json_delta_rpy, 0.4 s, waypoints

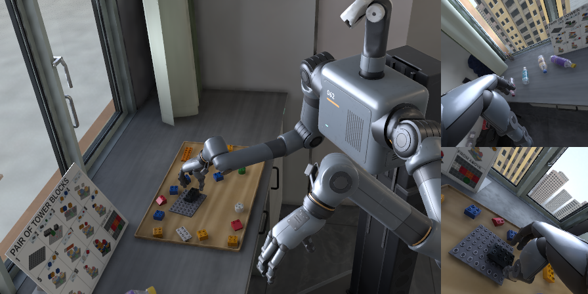R 466 -427 61, -1 -3 -100, 63 -78 2, 48, tips 16 14 124, 26 78 124, 6 78 124, -13 41 61. L 512 326 424, 0 0 -100, -100 0 0, 96, tips 17 13 122, 29 -106 123, 6 -107 125, -18 -107 121. Base. Camera 900 953 1240, -31 -76 -58, -91 42 -7

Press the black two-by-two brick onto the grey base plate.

{"right": {"position": {"x": -138.6, "y": -67.7, "z": 5.6}, "rotation": {"roll": 1.5, "pitch": -0.5, "yaw": -28.3}, "grip": 0.51, "thumb": {"thumb_x": -0.1, "thumb_y": 0.4, "thumb_z": 0.0}, "index": {"index_x": 0.2, "index_y": 0.9, "index_z": -0.1}, "middle": {"middle_x": 0.0, "middle_y": 1.1, "middle_z": -0.1}, "ring": {"ring_x": 0.0, "ring_y": -1.0, "ring_z": 5.0}}, "left": {"position": {"x": -0.8, "y": 0.0, "z": -0.1}}, "base": {"forward": 0.1, "left": 0.0, "turn_left": 0.0}}
